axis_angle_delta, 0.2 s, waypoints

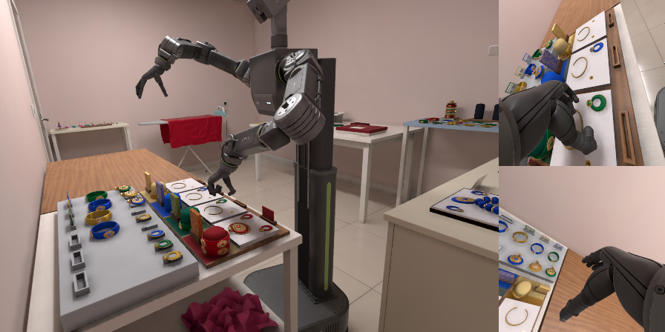R 531 -166 375, 0 0 -100, 100 0 0, 81, tips 13 -10 103, 18 89 104, 3 90 105, -11 90 102, -24 88 86. L 348 129 15, -10 9 -99, -75 64 13, 32, tips 13 -9 91, 13 -70 91, 5 -37 63, -8 -34 56, -18 -33 50. Base. Camera 554 1036 378, -31 -91 -27, -94 34 -5

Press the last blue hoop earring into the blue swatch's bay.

right position: 0.0 0.0 0.0; rotation: 0.99 0.15 0.01 0.1
left position: 4.1 3.1 3.1; rotation: -0.65 -0.76 0.01 1.2; gripper: 3.2; thumb: 0.0 0.0 0.0; index: 0.0 0.0 0.0; middle: 0.0 0.0 0.0; ring: 0.0 0.0 -0.1; little: 0.0 0.0 0.0
base: 0.0 0.0 0.0
